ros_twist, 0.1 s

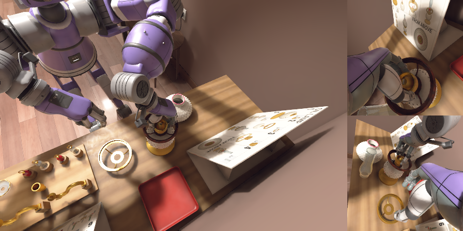R 451 -98 233, 0 0 -100, 72 69 0, 60, tips 15 9 124, 24 84 125, 7 84 125, -10 40 66. L 568 85 163, -5 -16 -99, -30 -94 17, 42, tips 15 -17 124, 24 -74 125, 6 -75 125, -10 -43 56. Camera 778 -81 672, -36 38 -85, 65 76 7

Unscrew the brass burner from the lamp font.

right_twist: {linear: {x: 0.000, y: 0.000, z: 0.000}, angular: {x: 0.00, y: 0.00, z: 0.00}}
right_gripper: {position: 0.060}
right_thumb: {thumb_x: 0.000, thumb_y: 0.000, thumb_z: 0.000}
right_index: {index_x: 0.000, index_y: 0.000, index_z: 0.000}
right_middle: {middle_x: 0.000, middle_y: 0.000, middle_z: 0.000}
right_ring: {ring_x: 0.000, ring_y: 0.000, ring_z: 0.000}
left_twist: {linear: {x: 0.000, y: 0.000, z: 0.000}, angular: {x: -0.01, y: -0.02, z: 2.12}}
left_gripper: {position: 0.028}
left_thumb: {thumb_x: 0.000, thumb_y: 0.000, thumb_z: 0.000}
left_index: {index_x: 0.000, index_y: 0.000, index_z: 0.000}
left_middle: {middle_x: 0.000, middle_y: 0.000, middle_z: 0.000}
left_ring: {ring_x: 0.000, ring_y: 0.000, ring_z: 0.000}
